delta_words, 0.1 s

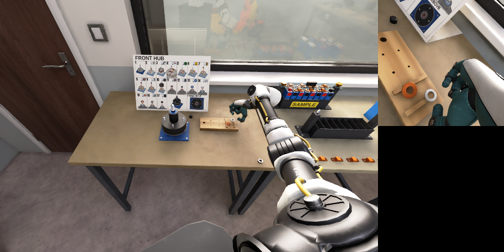R 249 614 637, -14 99 -8, -48 0 88, 19, tips 17 23 107, 17 71 108, 6 43 75, -10 40 66, -21 39 60. Base. Head -27 46. Camera 653, 0 73 68, 100 0 0

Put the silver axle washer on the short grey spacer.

R left 4 down 2 near 3 cw 9 open 1t500500500i500500500m500500500r500500500l500500500 B500500500
